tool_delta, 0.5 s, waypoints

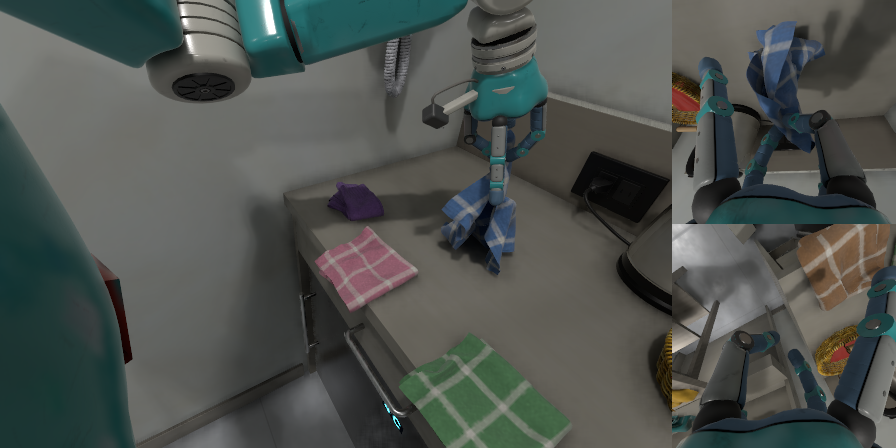R 280 261 -99, 21 94 26, 63 -34 70, 18, tips 0 -15 123, 96 0 109, 0 16 123, -96 0 109. L 223 189 391, 36 93 12, -85 27 46, 0, tips 0 7 120, 82 0 119, 0 -6 119, -76 0 121. Base. Head 49 38. Camera 498, 0 61 79, 100 0 0

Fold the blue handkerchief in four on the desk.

R494494497500498503501i500500500m500500500r500500500 L501484504501501503500t500492495i503500498m500512492r500500500 B501499506
